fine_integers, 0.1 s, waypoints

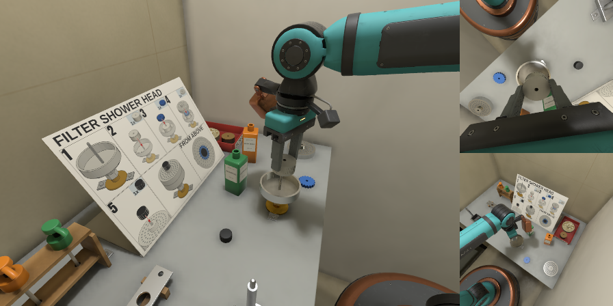R 522 -5 165, 0 1 -100, 34 94 1, 50. Camera 430 411 458, 40 -73 -56, -88 -48 -1
52195,-532,16519,5407,30945,101,5012

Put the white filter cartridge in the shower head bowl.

52611,-1747,15966,5987,30873,-11,4446
